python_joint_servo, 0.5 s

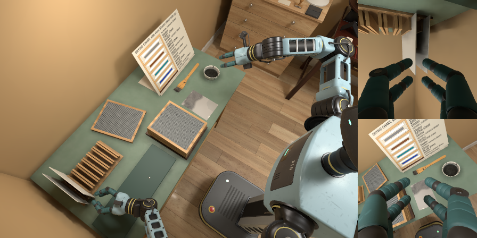R joints 111 80 -94 129 -111 75 -9, 503 -301 1172, 67 -4 -74, -38 -88 -29, 24, tips 18 -20 131, 19 20 131, -19 19 131, -19 -20 132. L joints 76 58 -122 83 -25 -56 47, 633 454 942, 91 37 -18, -38 93 0, 16, tips 18 16 131, 19 -16 131, -19 -16 131, -19 16 131. Torso joints 762. Base. Camera 339 361 1853, 22 -39 -89, -83 -56 4
right.servo_j([1.933, 1.402, -1.641, 2.254, -1.934, 1.310, -0.165])
right.gripper.move(0.024)
right.move_thumb(0.018, -0.020, 0.131)
right.move_index(0.019, 0.020, 0.131)
right.move_middle(-0.019, 0.019, 0.131)
right.move_ring(-0.019, -0.020, 0.132)
left.servo_j([1.321, 1.006, -2.124, 1.456, -0.440, -0.983, 0.828])
left.gripper.move(0.016)
left.move_thumb(0.018, 0.016, 0.131)
left.move_index(0.019, -0.016, 0.131)
left.move_middle(-0.019, -0.016, 0.131)
left.move_ring(-0.019, 0.016, 0.131)
torso.move(0.762)
base.move(0.000, 0.000, 0.000)

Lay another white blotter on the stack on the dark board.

right.servo_j([1.932, 1.400, -1.641, 2.252, -1.935, 1.309, -0.166])
right.move_middle(-0.019, 0.020, 0.131)
left.servo_j([1.243, 0.872, -2.101, 1.207, -0.511, -0.955, 0.950])
left.move_thumb(0.018, 0.015, 0.131)
left.move_index(0.019, -0.015, 0.131)
